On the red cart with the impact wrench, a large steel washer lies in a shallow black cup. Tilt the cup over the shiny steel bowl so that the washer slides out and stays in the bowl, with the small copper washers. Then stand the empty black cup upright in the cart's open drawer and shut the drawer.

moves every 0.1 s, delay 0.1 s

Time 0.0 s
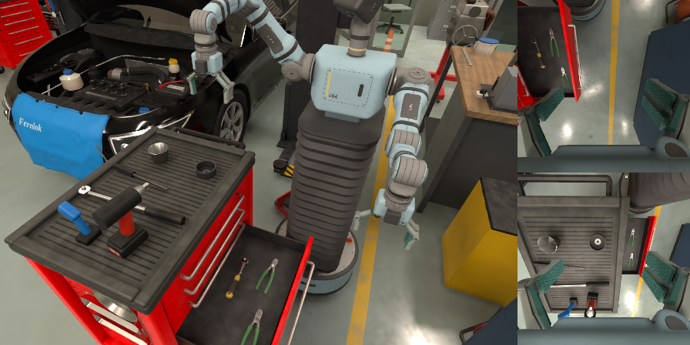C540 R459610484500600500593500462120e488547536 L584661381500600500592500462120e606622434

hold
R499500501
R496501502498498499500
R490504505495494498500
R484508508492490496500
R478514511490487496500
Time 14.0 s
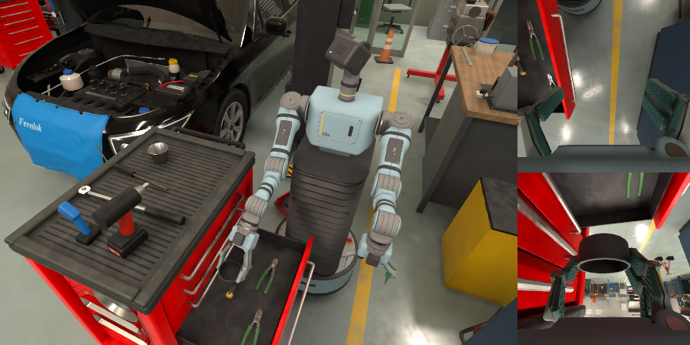C540 R478719388464573442585500448073e517683479 L584706381500600500592500462120e606666434

R500520501e500521500 L500521500e500521500
R500520501e499520500 L500521500e500521500
R500520500e499519500 L500520500e500520500
R500518500e499519499 L500518501e500520500
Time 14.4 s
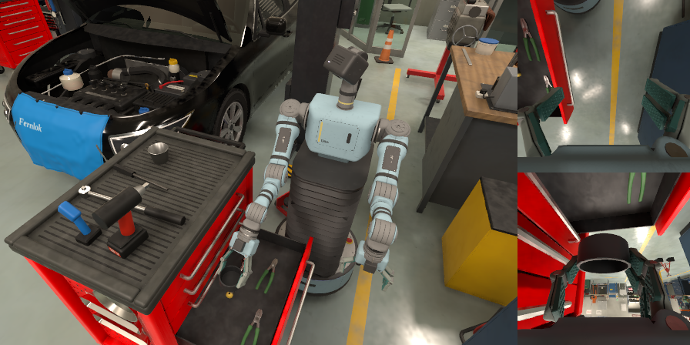C540 R478726388464573442585500448073e517692479 L584714381500600500592500462120e606675434

R500519500e499521500 L500519501e500521500
R500520501e500522500 L500521500e500522500
R501521501e500522500 L500522500e500522500
R501520500e500521500 L500521500e500521500
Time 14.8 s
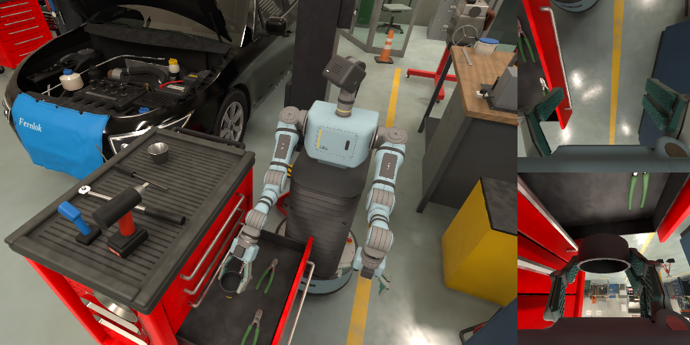C540 R478736388464573442585500448073e517700479 L584723381500600500592500462120e606683434

R501521500e499521499 L500521501e500522500
R500520500e499521500 L500520501e500522500
R500521501e499521500 L500521500e500522500
R500520501e499521500 L501520500e500521500
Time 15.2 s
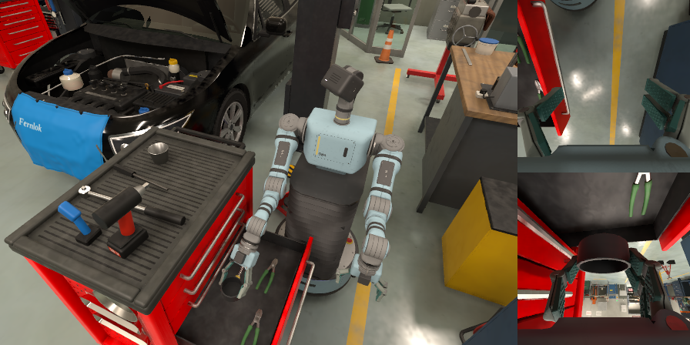C540 R478744388464573442585500448073e517709479 L584732381500600500592500462120e606692434

R500520500e499521500 L501521500e500521500
R500520500e499521499 L500520500e500521500
R500521500e499522500 L500521500e500522500
R500522501e500523500 L500523501e500523500
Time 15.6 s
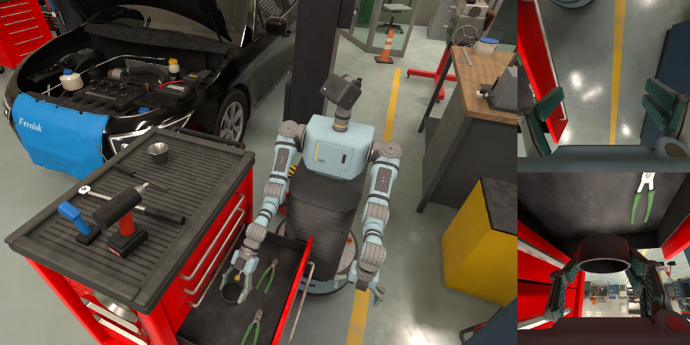C540 R478753388464573442585500448073e517718478 L584740381500600500592500462120e606701434

R500521501e500521500 L500521501e500522500
R500519500e500519500 L500519500e500520500
R501517500e500519499 L500518500e500519500
R501520501e500521500 L500521500e500521500
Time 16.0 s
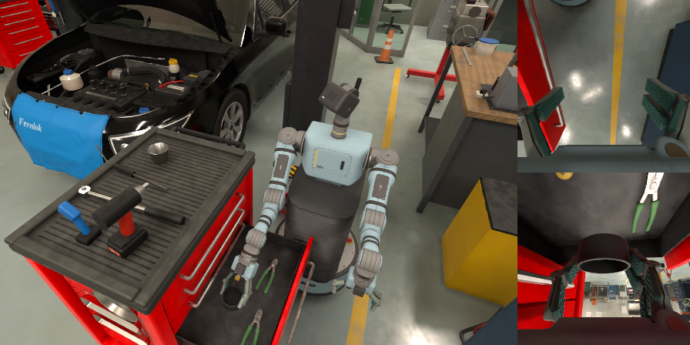C540 R478761388464573442585500448073e517726479 L584748381500600500592500462120e606709434

R500519500e500520500 L500520500e500520500
R500517500e499519499 L500517500e500519500
R500513500e499518499 L500513501e500517499
R501509501e500515499 L501510501e500513499
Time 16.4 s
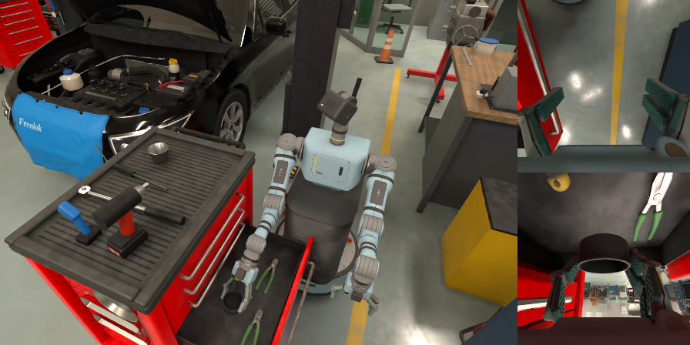C540 R478770388464573442585500448073e517734478 L584757381500600500592500462120e606717434

R500506500e499509499 L500507500e500508499
hold
hold
hold
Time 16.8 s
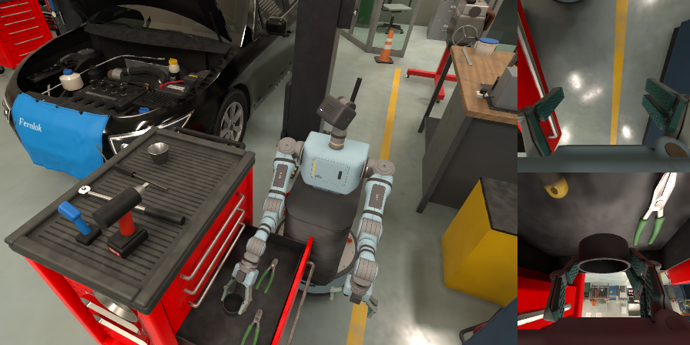C540 R478773388464573442585500448073e517739478 L584760381500600500592500462120e606721434

hold
R499506502
R496513502
R494522503
